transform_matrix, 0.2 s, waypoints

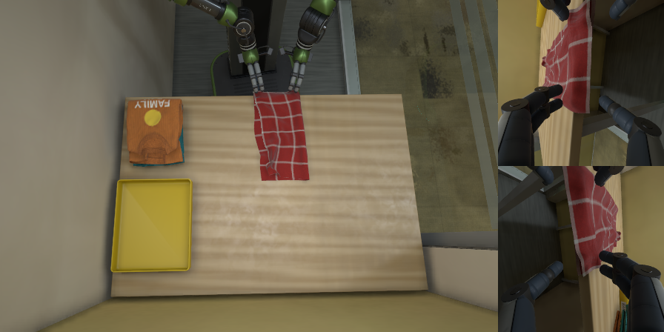R 282 -52 4, 87 12 -48, 49 -7 87, 53, tips 0 -35 146, 12 35 147, -12 35 147. L 300 75 5, 80 -36 -48, -49 7 -87, 53, tips 0 36 145, 12 -35 147, -12 -34 147. Base. Camera 820 -185 1093, -22 5 -97, 16 99 1
right matrix: -0.069 0.494 0.866 0.282 0.990 -0.070 0.119 -0.052 0.119 0.866 -0.485 0.004; gripper: 0.053; thumb: 0.000 -0.035 0.146; index: 0.012 0.035 0.147; middle: -0.012 0.035 0.147
left matrix: -0.347 -0.494 0.797 0.300 -0.930 0.069 -0.362 0.075 0.124 -0.866 -0.484 0.005; gripper: 0.053; thumb: 0.000 0.036 0.145; index: 0.012 -0.035 0.147; middle: -0.012 -0.034 0.147
base: 0.000 0.000 0.000

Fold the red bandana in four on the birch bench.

right matrix: -0.070 0.494 0.867 0.291 0.991 -0.069 0.119 -0.053 0.118 0.867 -0.485 0.001; thumb: 0.000 -0.036 0.146
left matrix: -0.346 -0.495 0.797 0.310 -0.930 0.070 -0.361 0.074 0.123 -0.866 -0.484 0.002; thumb: 0.000 0.035 0.145; index: 0.012 -0.034 0.147; middle: -0.012 -0.035 0.147
